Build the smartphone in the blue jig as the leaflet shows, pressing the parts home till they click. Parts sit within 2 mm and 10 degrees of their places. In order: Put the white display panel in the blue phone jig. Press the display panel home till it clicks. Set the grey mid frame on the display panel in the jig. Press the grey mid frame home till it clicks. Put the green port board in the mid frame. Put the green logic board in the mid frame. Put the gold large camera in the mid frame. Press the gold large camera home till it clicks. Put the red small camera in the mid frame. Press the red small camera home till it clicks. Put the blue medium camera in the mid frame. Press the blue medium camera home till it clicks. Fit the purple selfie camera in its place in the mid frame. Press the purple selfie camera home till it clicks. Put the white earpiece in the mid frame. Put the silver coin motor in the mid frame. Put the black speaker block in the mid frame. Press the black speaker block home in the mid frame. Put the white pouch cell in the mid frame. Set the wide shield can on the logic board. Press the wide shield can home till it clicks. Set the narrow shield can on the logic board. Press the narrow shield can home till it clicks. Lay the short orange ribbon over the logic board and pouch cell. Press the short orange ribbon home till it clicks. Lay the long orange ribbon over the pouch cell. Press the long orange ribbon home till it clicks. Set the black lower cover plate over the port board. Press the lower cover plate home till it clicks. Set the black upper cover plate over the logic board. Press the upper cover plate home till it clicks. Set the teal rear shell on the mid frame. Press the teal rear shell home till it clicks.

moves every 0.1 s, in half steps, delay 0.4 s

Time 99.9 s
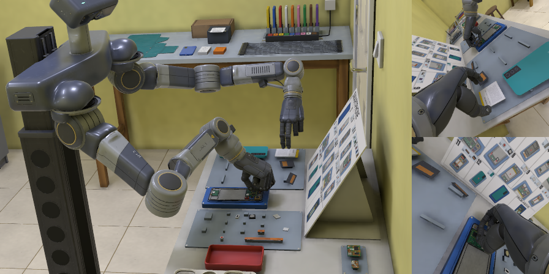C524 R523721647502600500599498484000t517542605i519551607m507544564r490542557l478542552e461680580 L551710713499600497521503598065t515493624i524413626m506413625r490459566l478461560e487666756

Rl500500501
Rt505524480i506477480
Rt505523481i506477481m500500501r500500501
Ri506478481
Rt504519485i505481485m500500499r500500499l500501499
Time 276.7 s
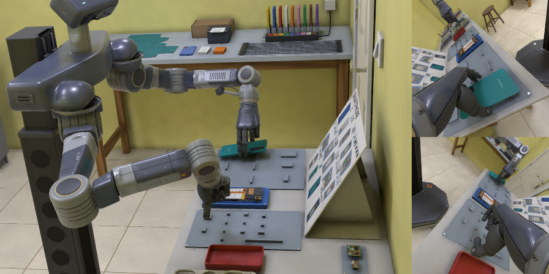C524 R487702593500600500514500599028t516517607i516577608m506544574r490540566l479539559e414662545 L516716719500600499517501599077t515497625i523401626m507407625r490458560l478459554e458674783

L500496500i500499500
L504490502t500499500m500501500r500500502l500500502
L510482504
L522468507
L530458509t500499500r500500501
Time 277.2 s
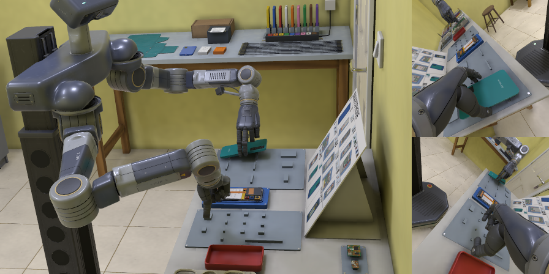C524 R487702593500600500514500599028t516517607i516577608m506544574r490540566l479539559e414662545 L516716719500600499517501599079t515498625i523401626m507408626r490459562l479460556e458674782

L534456511502500498500l501500501
L534458511
L524466507
L512478504
L504488502
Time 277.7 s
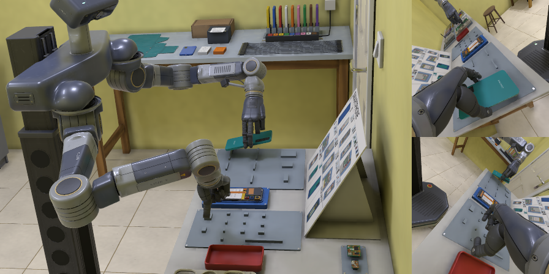C524 R487702593500600500514500599028t516517607i516577608m506544574r490540566l479539559e414662545 L522707721500600500517500599079t515499625i523400626m507408626r490459563l479460557e464669781

Le504492500
hold
hold
hold
L496500500r500500501
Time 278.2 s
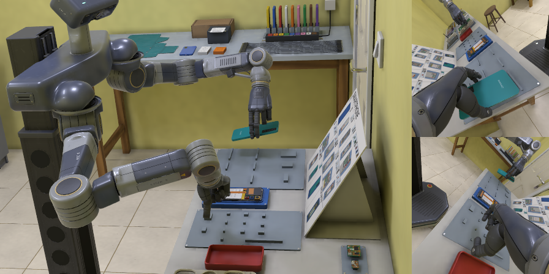C524 R487702593500600500514500599028t516517607i516577608m506544574r490540566l479539559e414662545 L526702722500600500517500599079t515499624i523400626m507408626r490459564l479460558e467665780

L492502500
L486506498
L480512495
L472520493
L466526491
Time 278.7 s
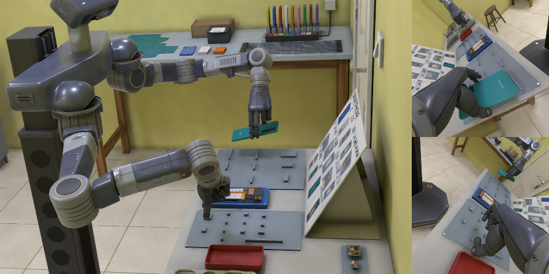C524 R487702593500600500514500599028t516517607i516577608m506544574r490540566l479539559e414662545 L526702722500600500517500599079t515499624i523400626m507408626r490459564l479460558e466665781

L468532491498500502500
L472536493e482520503
L478534495
L486530498
L492520498
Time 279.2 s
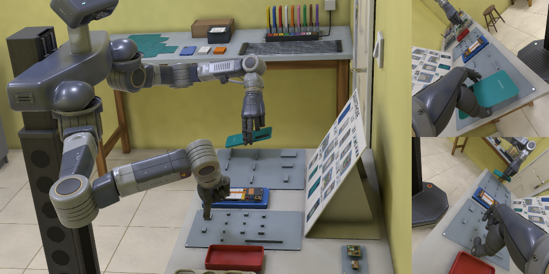C524 R486702593500600500514500599028t516517607i516577608m506544574r490540566l479539559e414662545 L519708720500600499517501599079t515499624i523400626m507408626r490459564l479460558e461671782

L496512498
L498512500
L498514500
L498512500
L498510502
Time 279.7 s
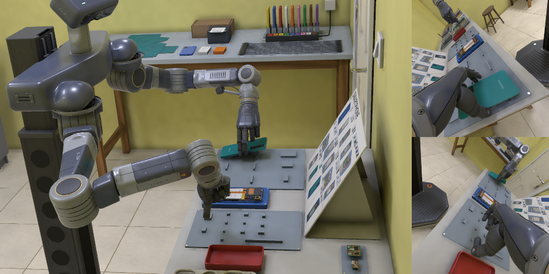C524 R487702593500600500514500599028t516517607i516577608m506544574r490540566l479539559e414662545 L516716719500600499517501599079t515499624i523400626m507408626r490459564l479460558e458674782

L498508502
L498506500t501500500
Lt501500500m500501500
Lt500501500i500499500m500499500
Lt499502500i500498500m500497500
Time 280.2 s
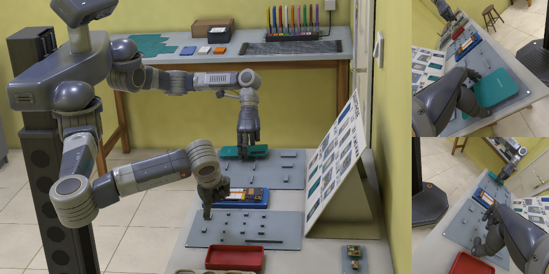C524 R487702593500600500514500599028t516517607i516577608m506544574r490540566l479539559e414662545 L516719720500600499517501599079t515499624i523400626m507408626r490459564l479460558e457676782

Lt499504500i500497499m500496500
Lt500505500i500499500m500494500
Lt500504500i500500499r500500501l500500501
Li500501500
Lt500501500i500502500r500501501
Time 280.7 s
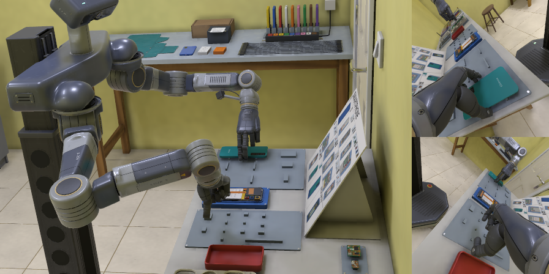C524 R487702593500600500514500599028t516517607i516577608m506544574r490540566l479539559e414662545 L516719719500600499517501599084t515501624i523399626m507405626r490459564l479460558e457676782

hold
Ll500501501
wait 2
Lt500495500i500503500m500504500
hold
Lt500496500i500503500m500504500
Lt500496500i500503500m500505500
Lt500496500
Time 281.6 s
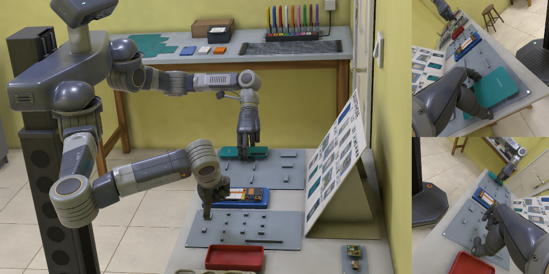C524 R487702593500600500514500599028t516517607i516577608m506544574r490540566l479539559e414662545 L516719719500600499517501599089t515505624i523401626m507401626r490460566l479461560e457676782

Lt500496500i500503500m500505500
Lt500501500m499500500
Lt500501500i500503500
Lm500499500
Li501503500
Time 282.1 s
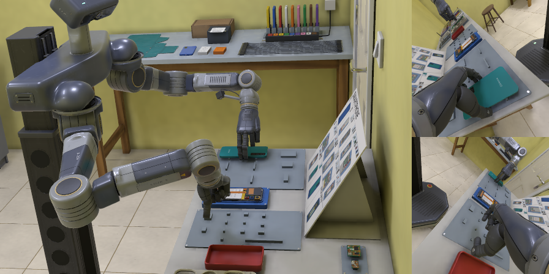C524 R487702593500600500514500599028t516517607i516577608m506544574r490540566l479539559e414662545 L516719719500600499517501599076t515498624i523407626m507408626r490460566l479461560e457676782

Lt500495501i501500500m500502500
Lt500486500i500503500m500506499r500499498l500499498
Lt501479500i499507500m500510499r500500497l501500497
Lt501480499i499510500m500510499r500500497l501499497
Lt501480499i499512500m500512499r500500497l501499497
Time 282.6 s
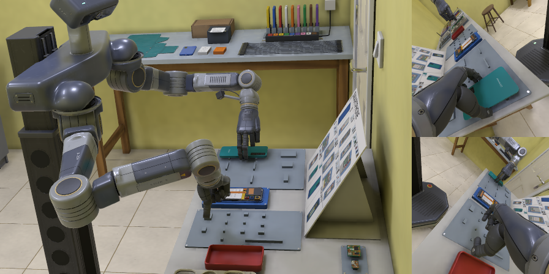C524 R487702593500600500514500599028t516517607i516577608m506544574r490540566l479539559e414662545 L516719719500600499517501599076t515500624i524409626m506408626r490460566l479461560e457676782

Lr500500497
Lr500500497l500500498
Lr500500497l500500498
hold
L500496500r500499497l500499498
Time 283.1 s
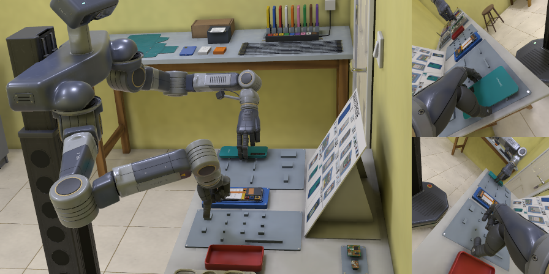C524 R487702593500600500514500599028t516517607i516577608m506544574r490540566l479539559e414662545 L516719719500600499517501599072t515496625i524409625m506409625r490460562l479460556e457676782

L500490500
L498482498
L496474496r499499499l500499499e506484504
L495472480e512484500
L493476458e520490493
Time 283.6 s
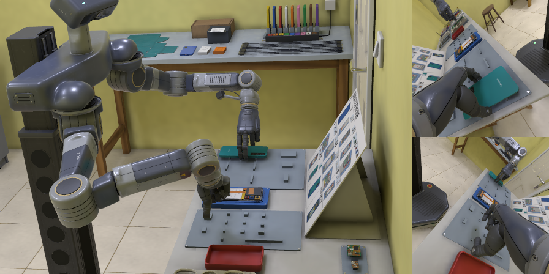C524 R487702593500600500514500599028t516517607i516577608m506544574r490540566l479539559e414662545 L516719719500600499517501599072t515497625i524410625m506409625r490459558l479459553e458676782

L490484434r500498499e529496485
L487490415500500498500e535500477
L485496403e541502469
L485500399e545500464
L485500399
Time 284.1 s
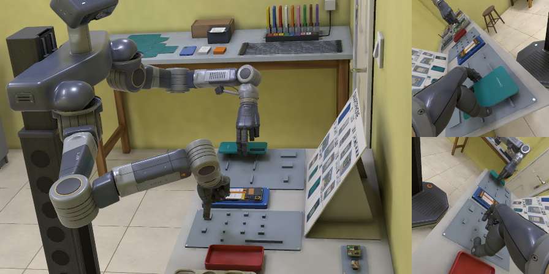C524 R486702593500600500514500599028t516517607i516577608m506544574r490540566l479539559e414662545 L515713713500600499517501599072t515497625i524410625m506410625r490458556l478458551e462673781

L483498401
L483498401500498498500
L485498401e550490444
L485500401e550486438
L485500401e546492432
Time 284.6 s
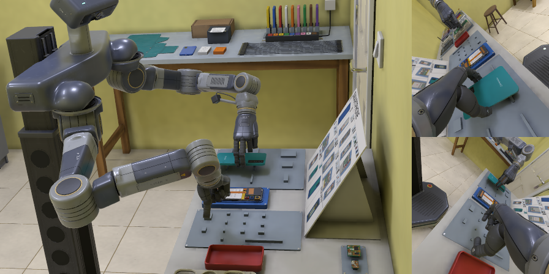C524 R487702593500600500514500599028t516517607i516577608m506544574r490540566l479539559e414662545 L511712686500600500517500599072t515497625i524410625m506410625r490457556l478458551e474673770

L485504407e540496429
L487508417500500498500
L490510438
L493512464
L497512484
